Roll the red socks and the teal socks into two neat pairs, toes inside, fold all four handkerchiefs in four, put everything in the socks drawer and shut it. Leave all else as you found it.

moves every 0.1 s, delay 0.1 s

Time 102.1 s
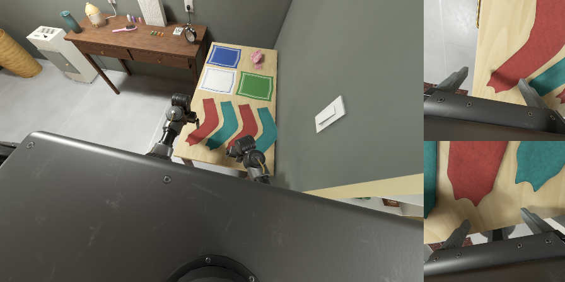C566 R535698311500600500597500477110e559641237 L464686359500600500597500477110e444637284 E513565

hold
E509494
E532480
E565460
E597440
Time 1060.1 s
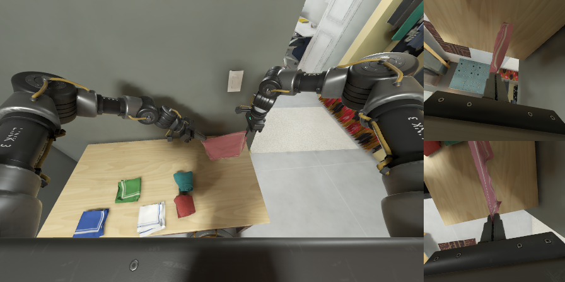C552 R544638365486599499491500600002e593546326 L490639360571571506491500600002e399555324 E500552

R500509500e501512500 L499509499e498510500
R500502499e501504500 Le498504501
hold
L500500499
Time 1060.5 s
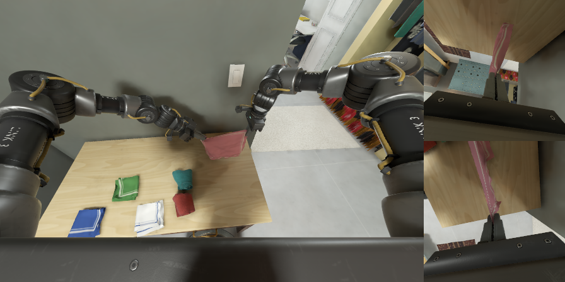C552 R544637365486599499491500600002e593544326 L490637360570571506491500600002e398553324 E500552

hold
hold
hold
R501507490 L501507490500500502500
R503515480 L502514481500500503500
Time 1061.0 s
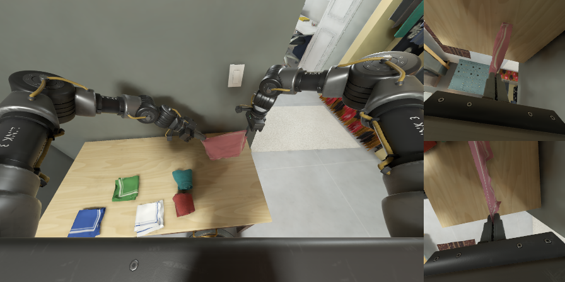C552 R544637365486599499491500600002e594544325 L490637360570571506491500600002e398553324 E500552

R504518475 L502518476500500504500
R503518475499500500500 L502518476500500504500
R503521475499500499500 L502521474500500504500
R502523474 L502523473500500503500
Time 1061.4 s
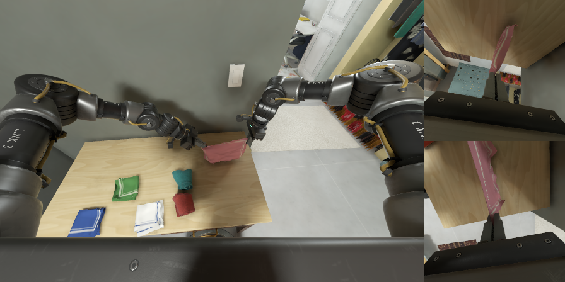C552 R545645355487599499491500600002e599550324 L491645351566574506491500600002e398556324 E500552

R502524472 L502524472500500503500e499520498
R503523472e509513496 L502524472499500503500e498522497
R503523472 L502523472499500504500
R503523472500500499500 L502523473500500504500
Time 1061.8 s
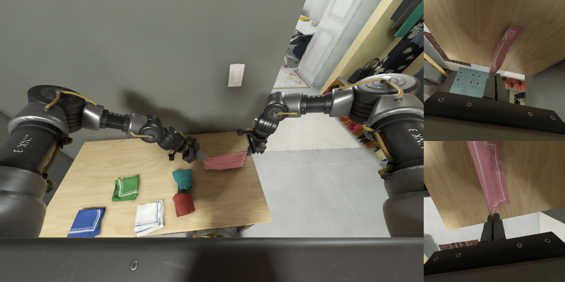C552 R546654344488599499491500600002e603556322 L492655339563577506491500600002e399564323 E500552

R503524472 L502524472500500504500
R503523473 L503523472500500504500
R503523473500499499500 L502523473500500505500
R503523472 L502524472499500505500e506525496
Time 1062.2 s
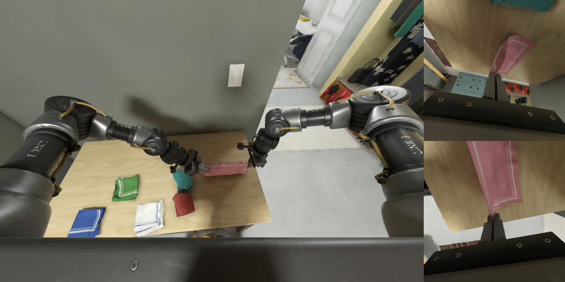C552 R547665332489599499491500600002e605564320 L493665327558581506491499600002e402572323 E500552

R503524472500500499500 L502524472499500505500e506526495
R503524471 L502524471499500505500e510524496
R503524469500500499500 L503523469500501506500
R504524466500500499500 L503523466500500506500
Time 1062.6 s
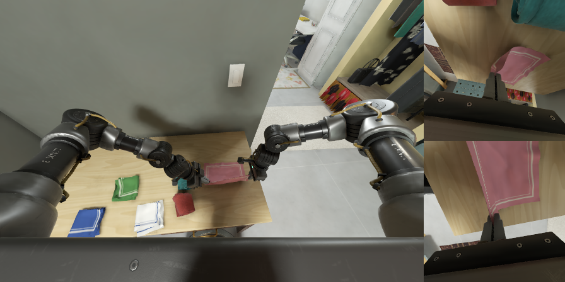C552 R548675320490599499491500600002e606572318 L494675315553585505490500600002e406582321 E500552

R504523465500500499500e500520494 L503523465500500506500
R503522464500500499500 L503523464499500506500e515527493
R503518465 L503519465499500505500e511529489
R503514467500500499500 L502514467500500504500e510525490
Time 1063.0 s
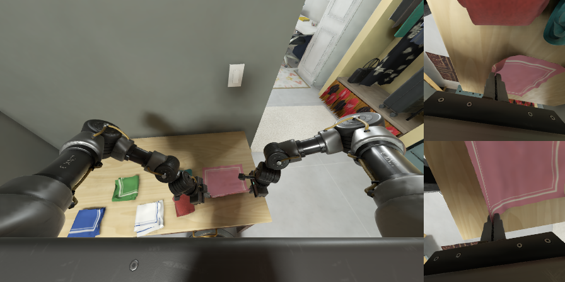C552 R549684305491600499491500600002e606581315 L496684301545589504491500600002e412593318 E500552

R503512468 L502512467500500504500
R503511469 L502511469500500504500
R503507480 L502507480
hold
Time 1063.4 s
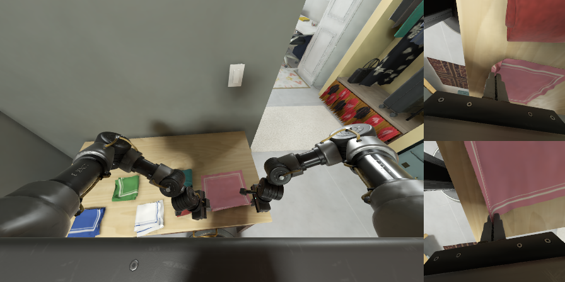C552 R550689292492600499491500600002e607588312 L497689288541591505491499600002e416600315 E500552

hold
hold
hold
hold
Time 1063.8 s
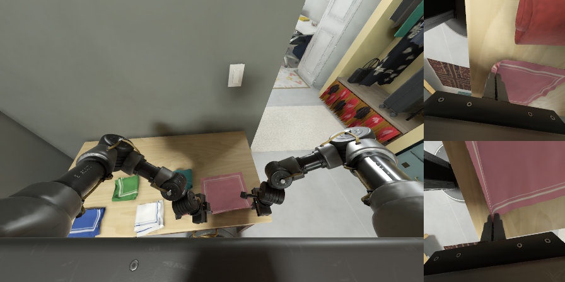C552 R551689292492600499491500600002e608588312 L497689287541591504491499600002e417600315 E500552

R498489508500500499500 L498489507502500501500
R496478518499499499500 L496478517503500501500
R493473528498498498500 L494474526500499503500
R492477534497498497500 L492477531496498504500
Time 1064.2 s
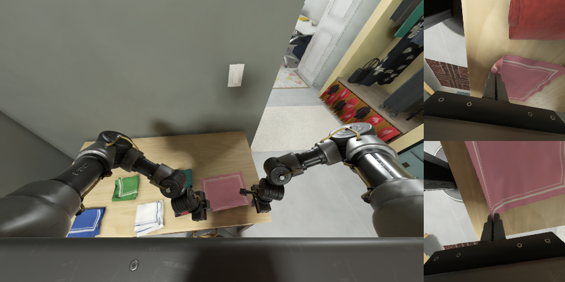C552 R549684297493600498491501600002e605581316 L496684292540591507490497599002e416593319 E500552

R492484538496498497500e482476516 L493484534494498505500
R492493538496497497500e480482514 L493493535493498505500
R492503539496497497500e478492511 L493504537494498505500
R491512540496497497500e476500509 L492512537495498505500
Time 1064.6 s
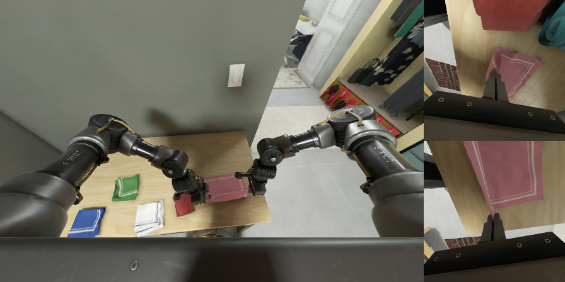C552 R546679313497600493487507599002e597574322 L493678306534594500487505599002e417583324 E500552

R491518538497497498500e474506507 L492518535495498504500
R492522535497497498500e471510506 L493521532495498504500
R493523530498498498500 L494523528495498504500
R494522527498498498500 L495522525496499503500
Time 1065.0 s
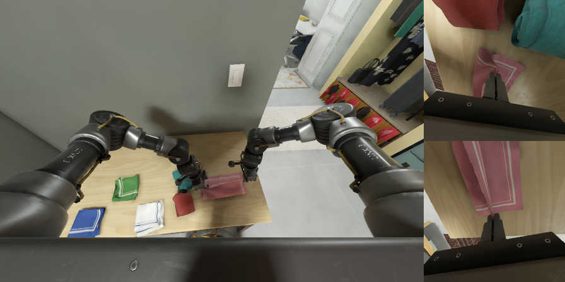C552 R543686328501599487483513598002e585578324 L490686320528596494484511598002e421584324 E500552

R496518522 L496518520
R496514517 L496514516
R498508510 L498509509
hold
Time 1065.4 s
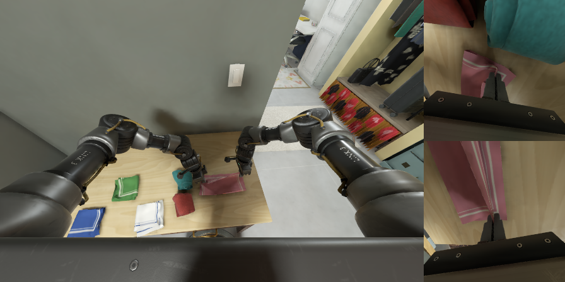C552 R540694336502599485482515597002e577582324 L488693328526596491483514598002e424587323 E500552

hold
hold
hold
L499499500
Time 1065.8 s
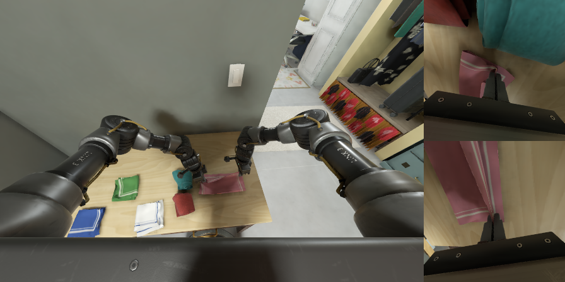C552 R541694337502599486482514597002e577582325 L488694329526596491483513598002e424587323 E500552

R499498500 L499498500
R499497500 L500498500
R500498500 L500498500
hold
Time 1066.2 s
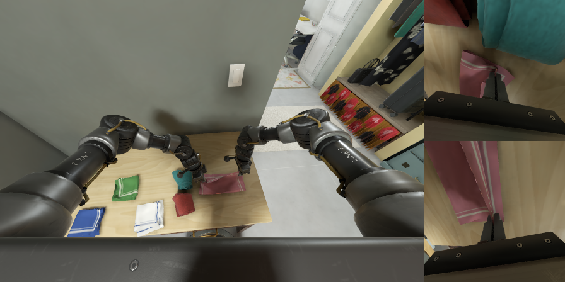C552 R540693337502599486482514597002e577582325 L488693329526596491483513598002e424586324 E500552

hold
hold
R503502497500503500500 L501502506500503502500
R505503494500506500510 L502503511500505504510
R505503496501504500506 L502502509501504504506
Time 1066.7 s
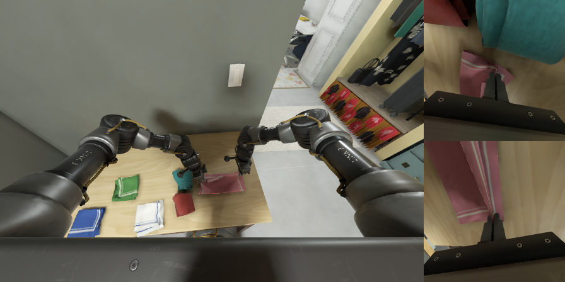C552 R541694336502599486485514598002e580583324 L489694331524597491485513598002e428586324 E500552

R502502499501501500508 L501500504501502504508
R500500501502500500500 L499499501502501503500
R499500501503500500514 L499499501502500502507
R499500503505500500500 L499500503504500502500
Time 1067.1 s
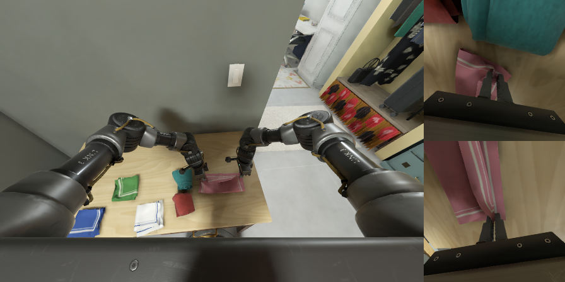C552 R542694336502599488488512599014e580583324 L488694332519598492488510599018e430585325 E500552

R499500504507500501500 L500500505507500502503
R500501506510500502500 L500501506511500502500
R499502506512500502500 L500502506512500501500
R498502508508500501500 L501502508508500501500
